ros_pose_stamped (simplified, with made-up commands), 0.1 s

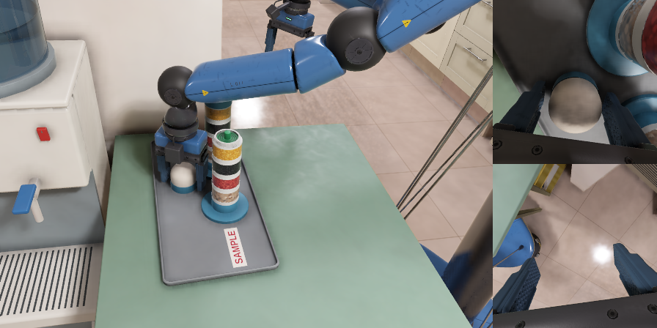R 535 -105 143, 7 5 -100, 97 -24 6, 94. L 619 335 24, 0 0 -100, -100 -8 0, 73. Base. Camera 285 931 625, 24 -74 -63, -93 -35 6
right_pose: {position: {x: 0.5350, y: -0.1048, z: 0.1428}, orientation: {x: 0.787, y: 0.615, z: 0.043, w: 0.005}}
right_gripper: {position: 0.0940}
left_pose: {position: {x: 0.6188, y: 0.3353, z: 0.0236}, orientation: {x: 0.735, y: -0.678, z: 0.001, w: 0.002}}
left_gripper: {position: 0.0728}
base: {forward: 0.0000, left: 0.0000, turn_left: 0.000}

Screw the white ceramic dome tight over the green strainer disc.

right_pose: {position: {x: 0.5350, y: -0.1048, z: 0.1427}, orientation: {x: 0.787, y: 0.615, z: 0.043, w: 0.005}}
left_pose: {position: {x: 0.6189, y: 0.3353, z: 0.0230}, orientation: {x: 0.735, y: -0.678, z: 0.001, w: 0.001}}
left_gripper: {position: 0.0328}
